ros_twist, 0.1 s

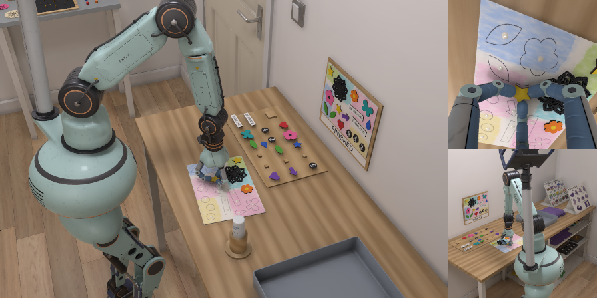R 273 -253 809, 0 -1 -100, 80 -60 1, 21, tips 0 -20 133, 16 9 132, -16 9 132. Base. Camera -451 -1208 1968, 47 59 -65, 78 -63 -1

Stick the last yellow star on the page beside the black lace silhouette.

twist: {linear: {x: 0.000, y: -0.001, z: -0.013}, angular: {x: 0.00, y: 0.00, z: 0.00}}
gripper: {position: 0.020}
thumb: {thumb_x: 0.000, thumb_y: -0.010, thumb_z: 0.010}
index: {index_x: 0.002, index_y: 0.009, index_z: 0.004}
middle: {middle_x: 0.000, middle_y: 0.000, middle_z: 0.000}
cmd_vel: {linear: {x: 0.000, y: 0.000}, angular: {z: 0.00}}
